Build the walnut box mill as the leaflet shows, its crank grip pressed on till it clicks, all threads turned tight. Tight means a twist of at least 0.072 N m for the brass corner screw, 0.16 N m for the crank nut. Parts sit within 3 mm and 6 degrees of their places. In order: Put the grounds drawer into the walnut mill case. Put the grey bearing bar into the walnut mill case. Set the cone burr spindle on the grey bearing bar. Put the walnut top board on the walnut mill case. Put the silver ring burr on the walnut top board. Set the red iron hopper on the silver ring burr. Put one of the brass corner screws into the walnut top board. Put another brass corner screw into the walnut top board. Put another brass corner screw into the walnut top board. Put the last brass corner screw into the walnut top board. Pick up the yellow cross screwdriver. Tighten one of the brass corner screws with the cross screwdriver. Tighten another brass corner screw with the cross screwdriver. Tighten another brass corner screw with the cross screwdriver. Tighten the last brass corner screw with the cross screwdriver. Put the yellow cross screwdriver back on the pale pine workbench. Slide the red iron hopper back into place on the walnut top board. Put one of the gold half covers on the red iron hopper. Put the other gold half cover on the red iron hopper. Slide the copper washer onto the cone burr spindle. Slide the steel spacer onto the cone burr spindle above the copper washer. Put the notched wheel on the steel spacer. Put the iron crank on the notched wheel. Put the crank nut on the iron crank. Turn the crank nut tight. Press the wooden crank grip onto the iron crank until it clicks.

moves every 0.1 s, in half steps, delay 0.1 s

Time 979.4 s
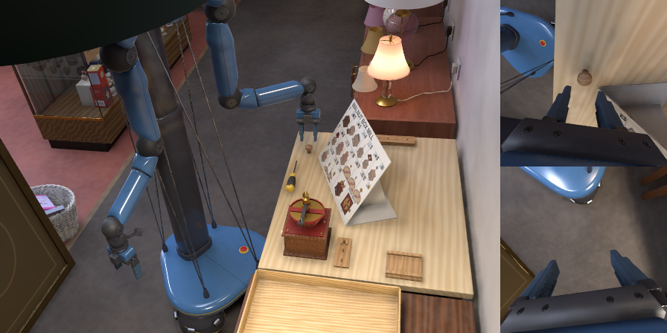C538 R351854564500600500584500446094e386750619 L533811687495596474598500480046e457750689

hold
hold
hold
L499518502
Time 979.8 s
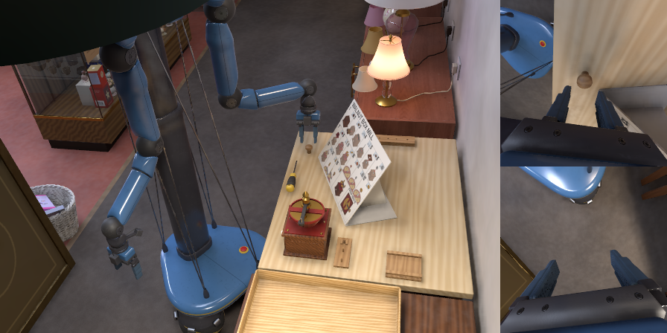C538 R351854564500600500584500446094e386750619 L533811686495597474598499480046e457750689

L499536502
L499540502
L500538500500502500500
L500532500
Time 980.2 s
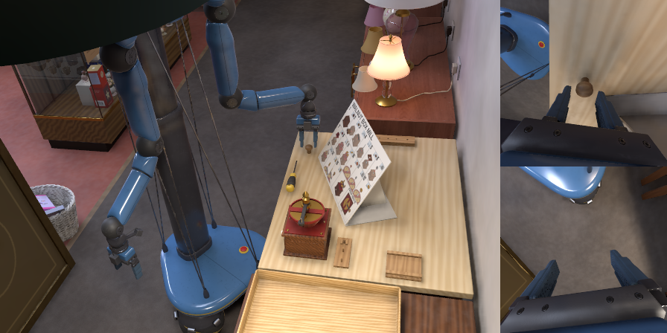C538 R351854564500600500584500446094e386750619 L533820687495597474598500480046e458750690

L500522500
L500512500
hold
hold
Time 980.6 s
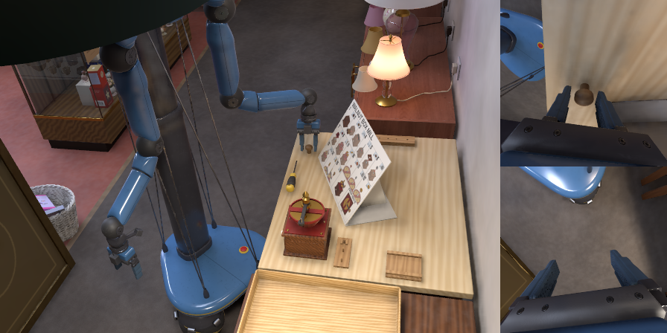C538 R351854564500600500584500446094e386750619 L533822687495597474598500479046e459750690

L500500500502500501460
L500502500502500501460
L500502500500500500460
hold
hold
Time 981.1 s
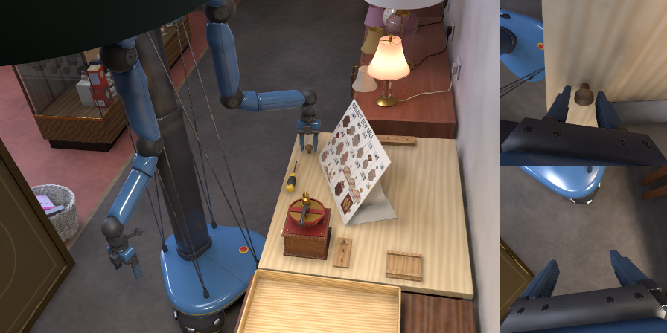C538 R351854564500600500584500446094e386750619 L533823687495597475598500479043e459750690

L499500502500500500464
hold
hold
hold
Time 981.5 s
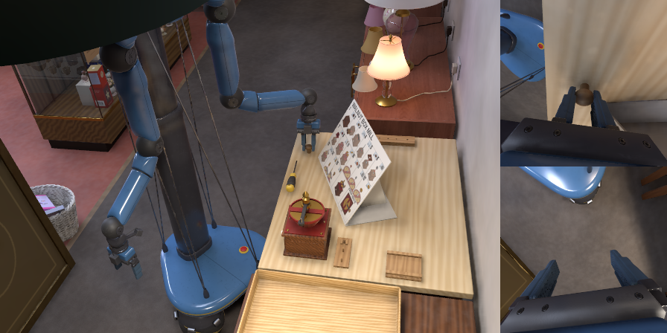C538 R351854564500600500584500446094e386750619 L533822687495597475598500479029e459750690

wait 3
L501488498501500498500
L501474496
L498456491499500496500
L497442480500500494500
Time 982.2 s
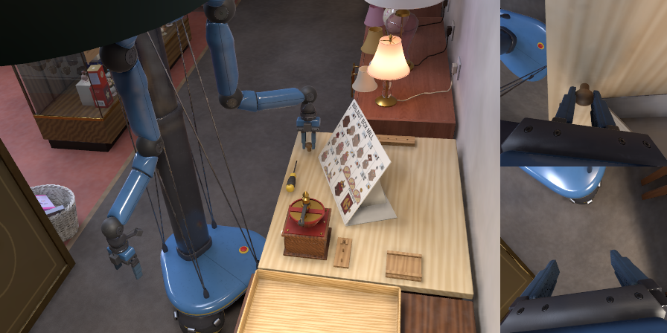C538 R351854564500600500584500446094e386750619 L533817686497597475598498480029e456750689

L496430462500500492500
L494422442498500491500
L492426427496500491500
L492432421494500492500
